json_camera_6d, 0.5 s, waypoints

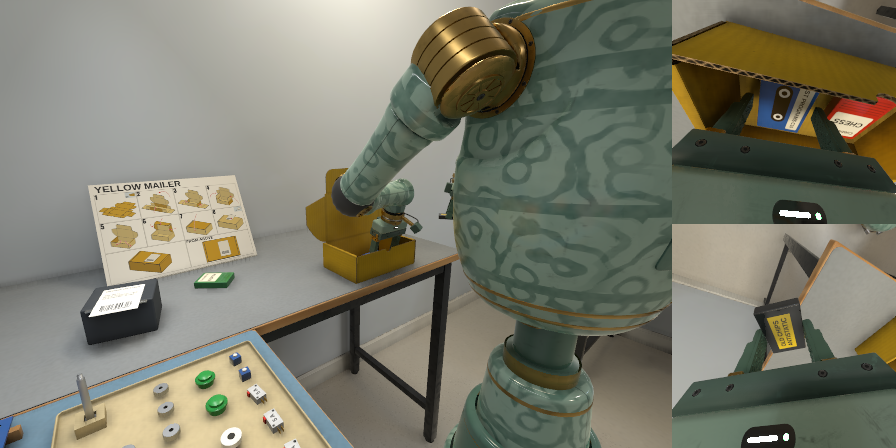R 430 -37 1184, -23 93 29, -30 21 -93, 49. L 149 95 995, -14 88 45, -80 16 -58, 79. Base. Camera 374, -1 -97 -25
{"right": {"position": [0.430, -0.037, 1.184], "rotation": [0.925, 0.301, -0.233, -0.304, 0.213, -0.929], "gripper": 0.049}, "left": {"position": [0.149, 0.095, 0.995], "rotation": [0.585, 0.440, -0.681, -0.798, 0.162, -0.580], "gripper": 0.079}, "base": [0.000, 0.000, 0.000]}

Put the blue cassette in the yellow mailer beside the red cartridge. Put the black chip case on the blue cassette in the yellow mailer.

{"right": {"position": [0.349, -0.055, 1.096], "rotation": [0.923, 0.178, -0.341, -0.342, -0.028, -0.939], "gripper": 0.046}, "left": {"position": [0.148, 0.000, 0.960], "rotation": [0.594, 0.442, -0.672, -0.790, 0.164, -0.591], "gripper": 0.079}, "base": [-0.001, 0.000, -0.001]}
